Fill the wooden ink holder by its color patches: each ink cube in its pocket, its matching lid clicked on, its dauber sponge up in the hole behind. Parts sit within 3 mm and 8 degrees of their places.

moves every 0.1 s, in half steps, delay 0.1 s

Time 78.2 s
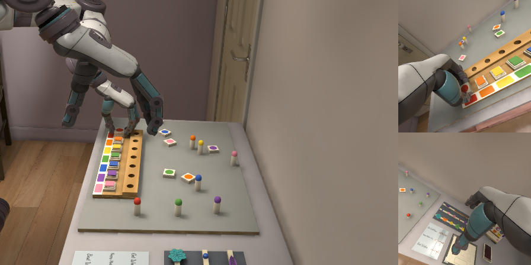C526 R464582424501600500600499506119t521486652i530630654m506630655e340572384 L445667586500600501400500494026t520467653i533421654m510420654e399597698

hold
hold
L500514502t506461486i498518494m500518493
L500502502t502486497i499506498m500506498
L500500502t500501500i499500500m499500500
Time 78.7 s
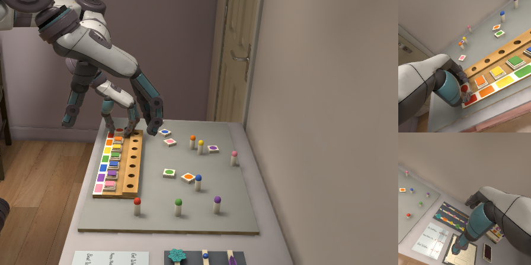C526 R465582424501600500600499506119t521486652i530630654m506630655e340572384 L445667586500600501400500495026t520466653i533420654m508420654e399597698

Li500499500m499500500
Lm500499500
Lt500499500i500499500
Lt500502500i500498500m500498500
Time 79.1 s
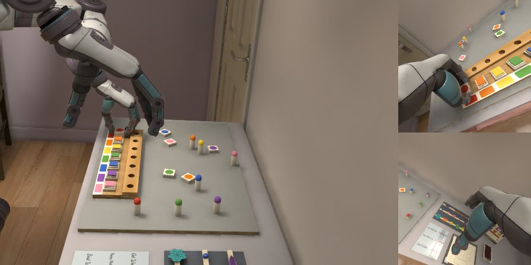C526 R465582424501600500600499506119t521486652i530630654m506630655e340572384 L445667586500600501400500494031t520469653i533418654m508418654e399597698

L500498500t500506500i500493500m500493500
L503480497500498500500t501506500i501493500m501492500e507482496
L510460490500496500500t502502500i501496500m501496500
L530458469502488500500t501499500
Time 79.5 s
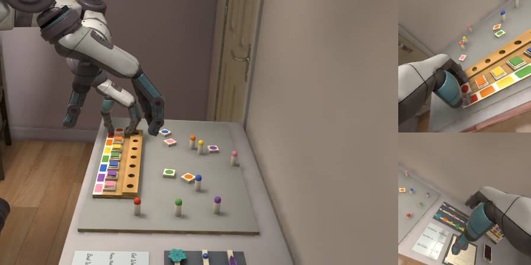C526 R465582424500600500600500506119t521486652i530630654m506630655e340572384 L445666586499600501400500494042t520474653i533412654m508412654e399596698

L552470448502480500500t501498500m500501500
L571488430500474500500e585500408
L577504422500470500500e586508396
L579510422500470500500e579516389
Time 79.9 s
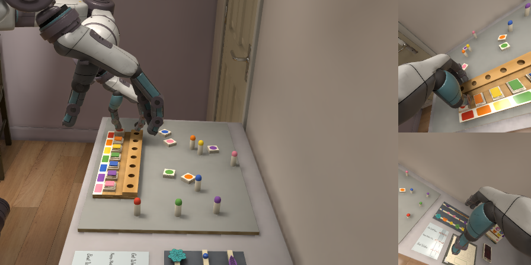C526 R465582424500600500600500506119t521486652i530630654m506630655e340571384 L454659577499600501402499481042t521473653i534411654m509411654e412594686

L577512422502470500500e570518389
L577510422502468498500e562518389
L577510422500468498500e554516388
L577512422500470498500e546516388
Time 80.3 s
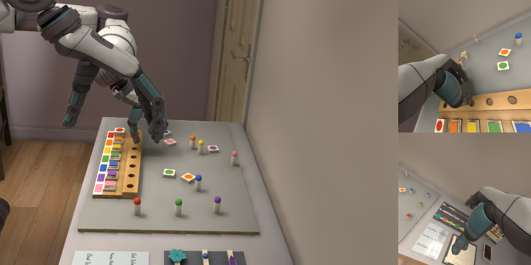C526 R465582424500600500600500506119t521486652i530630654m506630655e340571384 L471661560498600501409499459041t521473653i534411654m509411654e427597662

L579512422502470498500e540516383
L579512422502470498500e534516380
L578510424500470498500e527514380
L576510426499470496500e520512383
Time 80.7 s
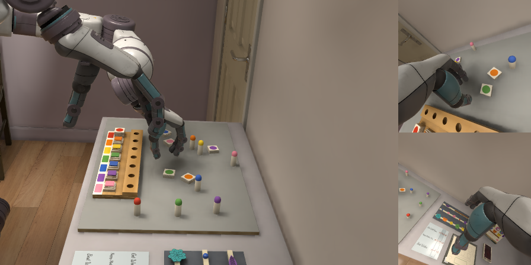C526 R465582424500600500600500506119t521486652i530630654m506630655e340571384 L487664544498600501420499440041t521473653i534411654m509411654e436600637

L571512432499472496500e515510386
L554510448499480496500e508506412
L534506468499488496500
L516502486499494496500
